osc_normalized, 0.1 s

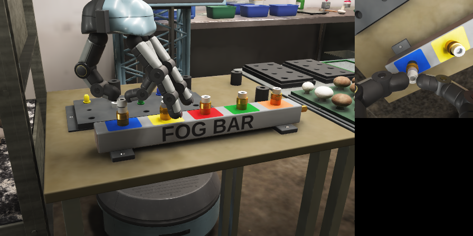R 831 -240 98, 2 0 -100, 48 88 1, 9, tips 0 -19 158, 30 107 171, 0 14 160, -30 100 173. Camera 1384 -299 293, -89 25 -39, 27 96 0

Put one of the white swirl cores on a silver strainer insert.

[0.003, 0.000, -0.006, 0.000, 0.000, 0.000, 0.88, 0.000, -0.012, 0.006, 0.000, 0.000, 0.000, 0.000, 0.013, 0.006, 0.000, 0.000, 0.000]
